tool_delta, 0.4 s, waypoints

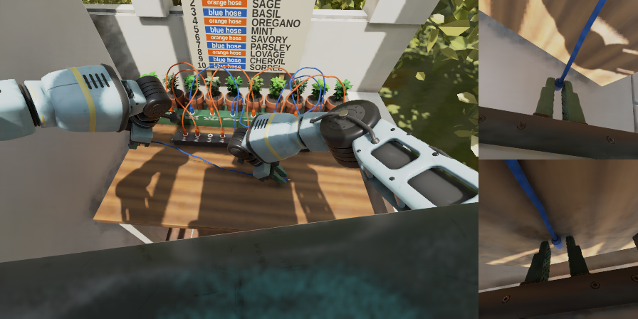R 151 602 373, 69 71 -14, 20 0 98, 24. L -322 462 410, -57 82 4, 20 19 -96, 12. Base. Camera 620, 0 80 60, 100 0 0

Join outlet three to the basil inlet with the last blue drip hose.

R502500501500500500476 L500500500500500500488 B500500500
